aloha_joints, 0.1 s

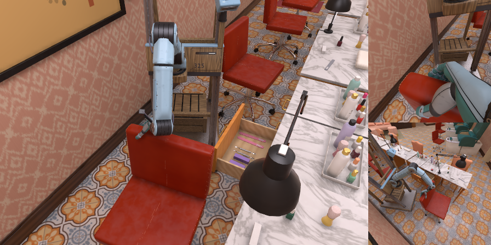R joints -1 46 -1 101 155 -77 44, 690 -192 273, -5 -68 -73, -97 21 -13, 75, tips 15 2 125, 21 92 126, 4 91 125, -12 91 122, -27 94 107. Torso joints 524. Camera 1592 71 1201, -72 -4 -69, -4 100 -1
[-0.009, 0.804, -0.023, 1.761, 2.706, -1.346, 0.771, 0.78, 0.015, 0.002, 0.125, 0.021, 0.092, 0.126, 0.004, 0.091, 0.125, -0.012, 0.091, 0.122, -0.027, 0.094, 0.107, 0.524]

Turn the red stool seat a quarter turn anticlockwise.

[-0.009, 0.804, -0.023, 1.761, 2.706, -1.347, 0.771, 0.71, 0.015, 0.004, 0.125, 0.021, 0.089, 0.126, 0.004, 0.086, 0.125, -0.012, 0.086, 0.122, -0.027, 0.088, 0.109, 0.524]
